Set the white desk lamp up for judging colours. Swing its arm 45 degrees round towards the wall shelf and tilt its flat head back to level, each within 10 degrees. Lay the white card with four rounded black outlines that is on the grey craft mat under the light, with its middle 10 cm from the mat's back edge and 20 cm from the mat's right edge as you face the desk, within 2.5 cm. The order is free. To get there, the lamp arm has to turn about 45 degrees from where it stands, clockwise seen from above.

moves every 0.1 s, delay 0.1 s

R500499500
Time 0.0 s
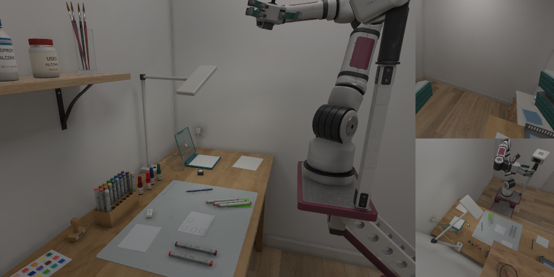C517 R547472451490507401402480508120e639468497

hold
R496500501502502500500
R489501505504504500500
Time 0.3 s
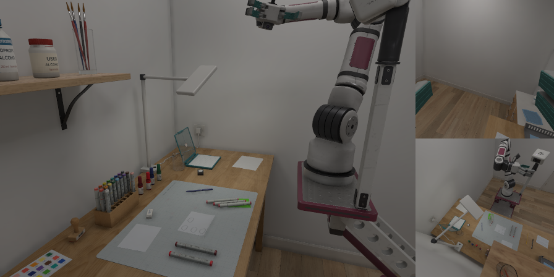C517 R546472452490507401402480508120e639468497

R482502509506506500500
R475504513508509499500e488491484
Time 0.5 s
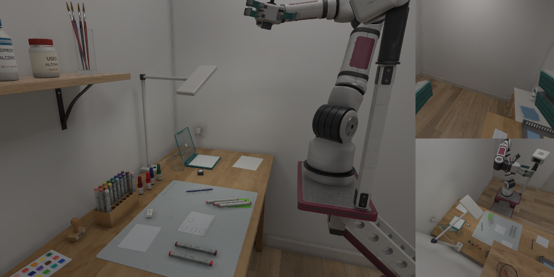C517 R544473453487510401403480510120e638467496

R469506518510512499500e485490480
R464508525512515499500e481489478
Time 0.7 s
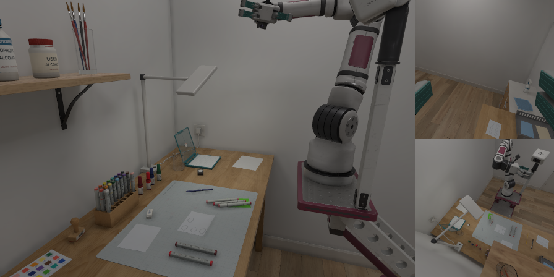C517 R539474456481516403403480515120e636465493

R460510532515516498500e477489477
R458511539517518497500e472489477
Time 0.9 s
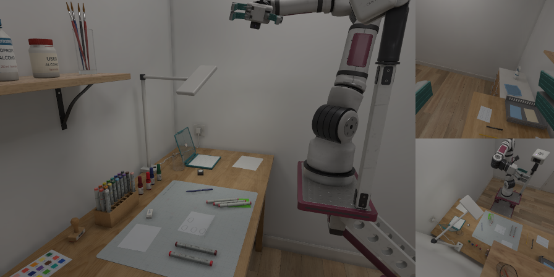C517 R531476461471525408405479524120e632463488

R456512547519519497500e468490477
R458512554520520496500e464492479
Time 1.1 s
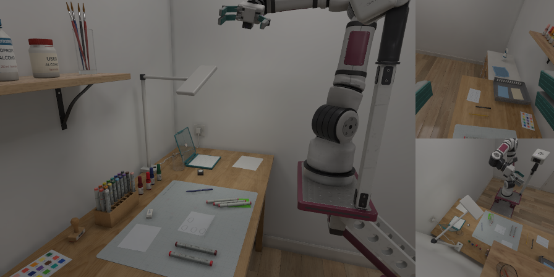C517 R522479470461537416408477533120e625461483

R459513561521521495500e460494481
R464513567522520494500
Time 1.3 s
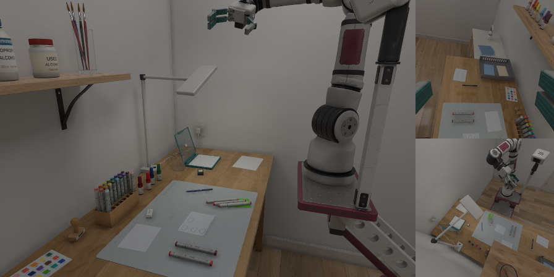C517 R513482481451550429413475542120e617459478

R469513572522520493500
R474512574522520493500
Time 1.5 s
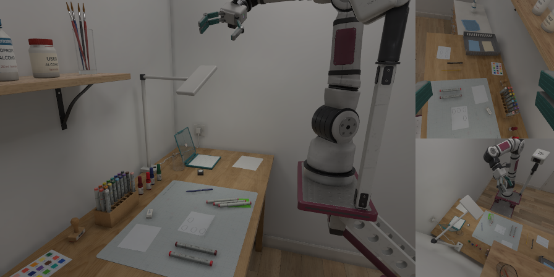C517 R505485496444563446419471550120e607458475

R480510576523519493500
R486509576522518492500
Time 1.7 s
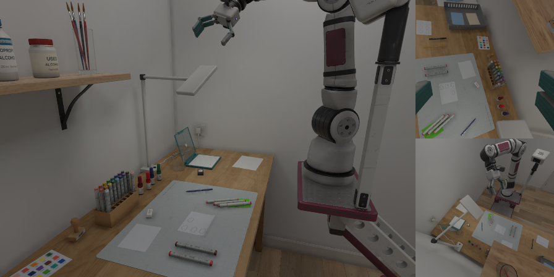C517 R499488512442573465425467557120e597458473

R491507571521516491500e461509506
R495506567520514491500e465510509
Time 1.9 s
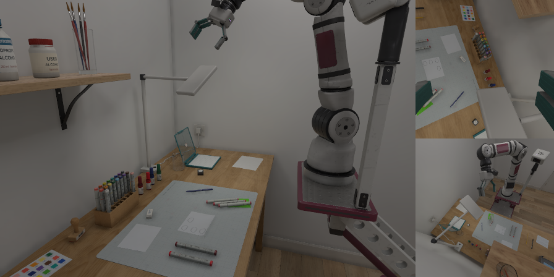C517 R496490528443581486430462560120e586460473

R499504562518513492500e468510509
R501503554516511492500e472511509
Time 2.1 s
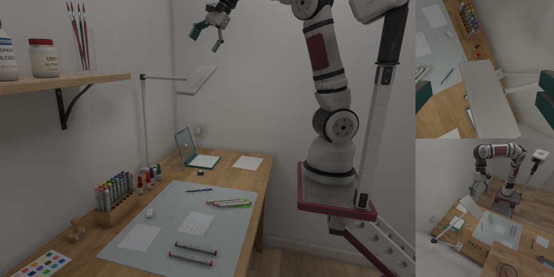C517 R494491543449586503433458561120e578462475

R502502546513509493500e476510510
R502501538511507494500
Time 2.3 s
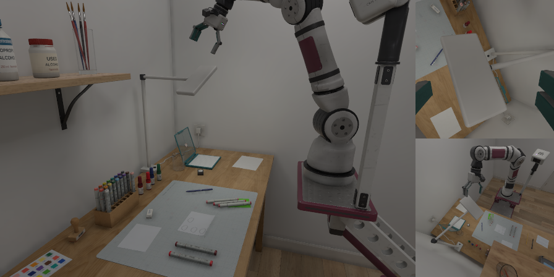C517 R495492555456588518435455562120e572465477

R504500529509506495500
R502500520506504497500
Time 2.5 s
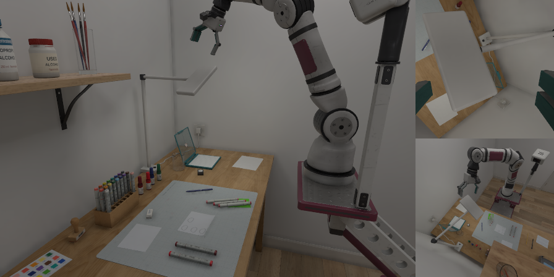C517 R495493564461588527436453561120e567467480

R502499510504502499500
R501498503
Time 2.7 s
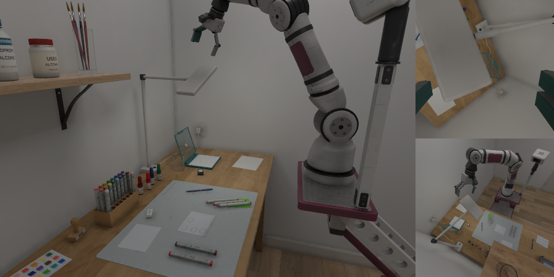C517 R495493569465588532437452561120e564468481

hold
hold
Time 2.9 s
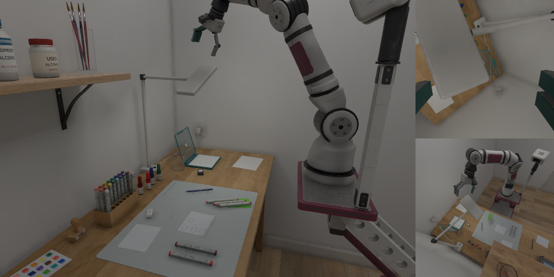C517 R495493570465587534437451561120e564468481

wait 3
R502497499
hold
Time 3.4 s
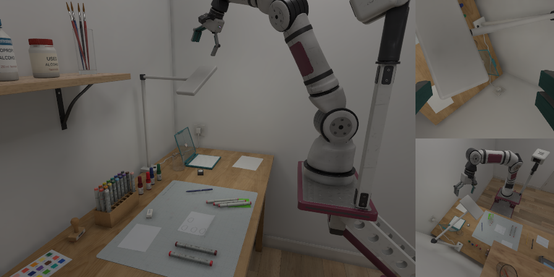C517 R495493570465587534437451561120e564468481

hold
hold
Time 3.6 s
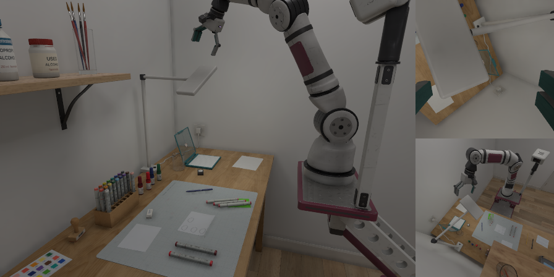C517 R496493569465587534437451561120e565468480

R502503501500500500460
R503508503500501499460
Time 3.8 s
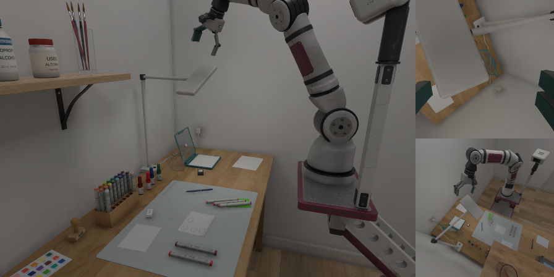C517 R496493569465587534437451561120e565468480

R504513505500501500460
R505517506500501500460
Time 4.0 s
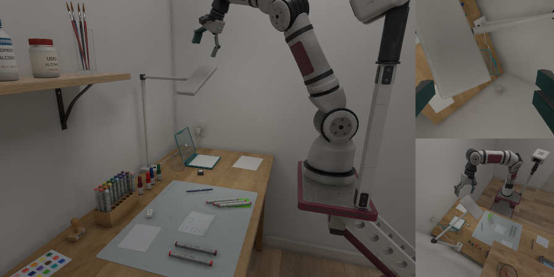C517 R496495570466588534437452561107e565468480

R505519505500501500460
R504520504500501500460
